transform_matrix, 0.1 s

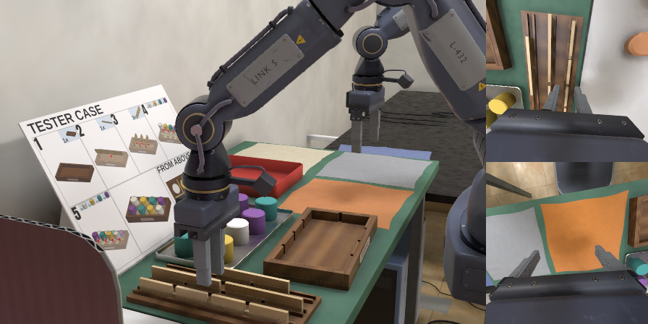R 412 -169 129, 0 0 -100, 0 100 0, 110. L 435 448 73, 0 0 -100, -7 100 0, 29. Base. Camera -7 1102 472, 48 -83 -28, -87 -50 -2
right matrix: -1.000 0.000 -0.002 0.412 0.000 1.000 0.000 -0.169 0.002 0.000 -1.000 0.129; gripper: 0.110
left matrix: -0.997 -0.071 -0.002 0.435 -0.071 0.997 0.000 0.448 0.002 0.000 -1.000 0.073; gripper: 0.029
base: 0.000 0.000 0.000

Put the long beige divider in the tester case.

right matrix: -1.000 0.000 -0.001 0.412 0.000 1.000 0.000 -0.169 0.001 0.000 -1.000 0.129
left matrix: -0.997 -0.071 -0.003 0.435 -0.071 0.997 -0.001 0.449 0.003 -0.001 -1.000 0.055; gripper: 0.023
